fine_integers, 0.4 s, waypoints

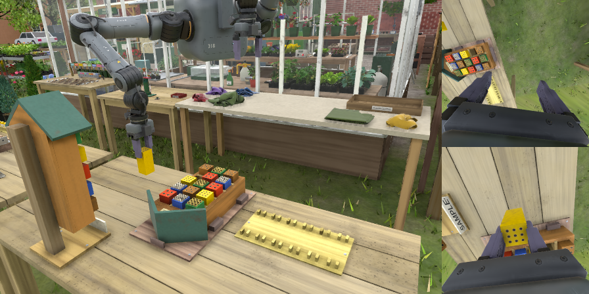R 251 -498 203, 0 0 -100, -36 93 0, 43. L 318 -40 527, 0 0 -100, 0 100 0, 94. Base. Camera 1340 -817 657, -79 48 -38, 54 84 -5
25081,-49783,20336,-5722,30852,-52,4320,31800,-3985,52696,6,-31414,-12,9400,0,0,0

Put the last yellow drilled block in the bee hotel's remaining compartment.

33956,-38226,21924,-6479,30751,5,3349,31804,-3987,52700,5,-31411,1,9400,3,4,-2
